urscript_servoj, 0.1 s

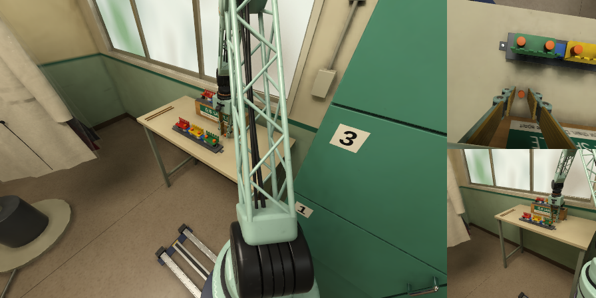R joints 46 39 109 0 33 -136, 539 -526 28, 0 0 -100, 100 0 0, 36. Torso joints 80. Base. Camera 31 144 665, 45 -58 -68, -79 -61 0
servoj([0.8013, 0.6731, 1.8982, -0.0005, 0.5715, -2.3678])
rq_move(203)
set_torso([0.080])
set_base([0.000, 0.000, 0.0000])

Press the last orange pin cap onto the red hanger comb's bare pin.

servoj([0.8008, 0.6745, 1.9001, 0.0004, 0.5645, -2.3677])
